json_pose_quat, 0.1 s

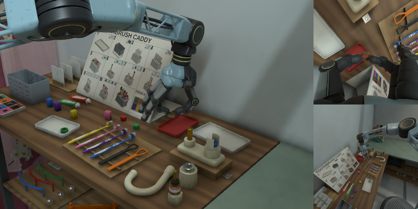R 855 -7 87, -15 3 -99, -97 21 16, 18, tips 0 -23 159, 30 96 176, 0 19 160, -30 95 176. Camera 347 -1058 683, 36 83 -44, 92 -40 0
{"arm": {"position": [0.855, -0.007, 0.087], "rotation": [0.051, 0.627, -0.775, -0.059], "gripper": 0.018, "thumb": [0.000, -0.023, 0.159], "index": [0.030, 0.096, 0.176], "middle": [0.000, 0.019, 0.160], "ring": [-0.030, 0.095, 0.176]}}

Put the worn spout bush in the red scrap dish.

{"arm": {"position": [0.857, 0.021, 0.076], "rotation": [0.048, 0.539, -0.838, -0.072], "gripper": 0.003, "thumb": [0.000, -0.013, 0.153], "index": [0.030, 0.095, 0.176], "middle": [0.000, 0.005, 0.153]}}
